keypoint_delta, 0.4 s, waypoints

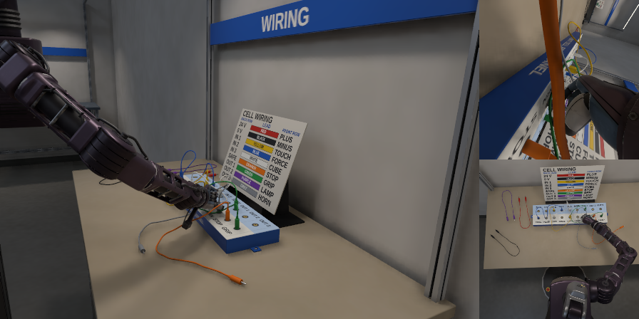R -45 418 1028, 79 46 41, -46 -1 89, 1, tips 12 29 90, 15 47 91, 5 38 53, -9 36 47, -19 36 43. Base. Camera 481, 1 25 97, 100 -3 0

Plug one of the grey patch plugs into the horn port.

R500497498498501504502501496t505519489i504482487m500500501r500500500l500500500 B500500500
